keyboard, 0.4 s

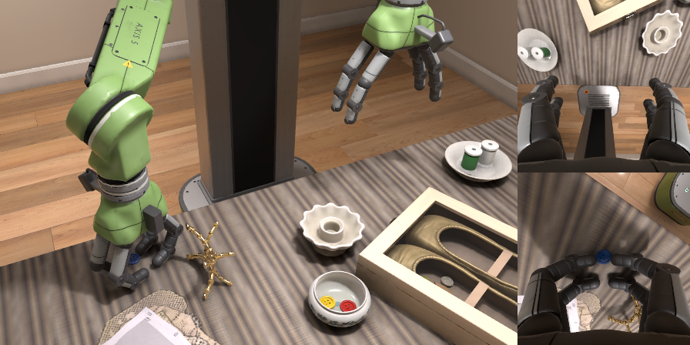R -166 565 490, 0 100 0, 58 0 81, 17, tips 18 -16 130, 18 17 129, -18 14 128, -18 -13 128. L 190 395 670, 0 100 0, -91 0 -41, 126, tips 18 74 147, 18 -74 147, -18 -74 147, -18 74 147. Camera 562, 0 63 78, 100 0 0

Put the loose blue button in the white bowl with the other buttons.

R> r25 x16 thumb 0 2 -1 index 0 -3 -1 middle 0 -3 -1 ring 0 3 -1
